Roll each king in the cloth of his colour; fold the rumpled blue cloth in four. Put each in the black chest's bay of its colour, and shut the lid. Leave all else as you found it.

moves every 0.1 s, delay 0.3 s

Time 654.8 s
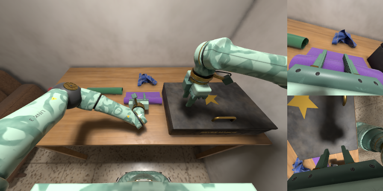C550 R550588317501600501500501400040e615539287 L494622359500530595600500500052e437562306 E500550

L499506515
L499505512
L499504507
hold
hold
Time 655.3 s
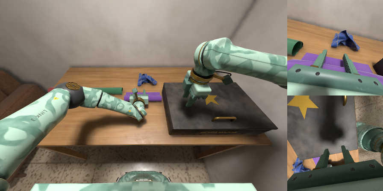C550 R550588317501600501500501400040e615539287 L494624368500531595600500500052e438563306 E500550

hold
L499500499
L499497498
L500493498
L500491496
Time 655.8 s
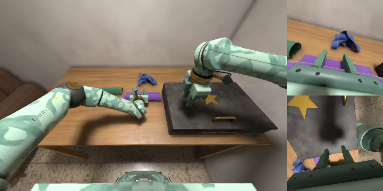C550 R550588317501600501500501400040e615539287 L494624370500531595600500500052e439562306 E500550

L500491489
L500491482
L500492479
L500495479e495501499
L500498486
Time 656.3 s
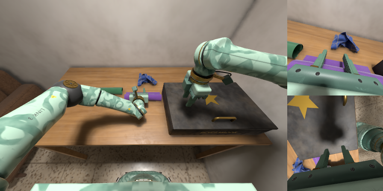C550 R550588317501600501500501400040e615539287 L494621367500531595600500500052e437561306 E500550

L500500493
L500503497
L500505498
L500506498
L500507499
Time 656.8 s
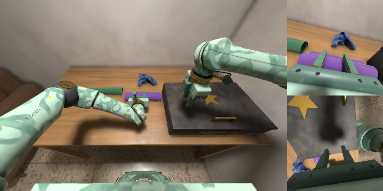C550 R550588317501600501500501400040e615539287 L494619359500531595600500500052e434562306 E500550

L500506499
L500505499
L500506504
L500507510
L500507513
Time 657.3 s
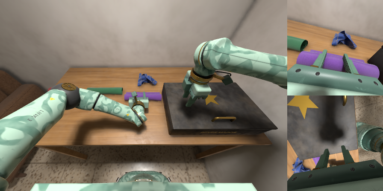C550 R550588318501600501500501400040e615539287 L494621359500530596600500500052e435564306 E500550

L500508515
L499508518
L499510520
L499510520
L499508518
